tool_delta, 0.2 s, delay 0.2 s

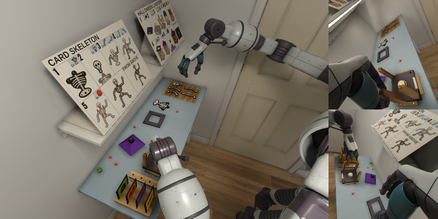R 166 536 870, 1 100 -1, -92 0 -39, 45, tips 21 25 153, 30 90 155, 6 91 154. L -15 765 478, -21 98 -1, 2 0 -100, 4, tips 21 -39 153, 24 -72 155, 9 -55 79. Base. Camera 958, 2 69 73, 100 -3 0

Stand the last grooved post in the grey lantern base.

R500500500500500500501t500500500m500500500 L505475490494499466496t501486496i502514495m500500500 B500500500
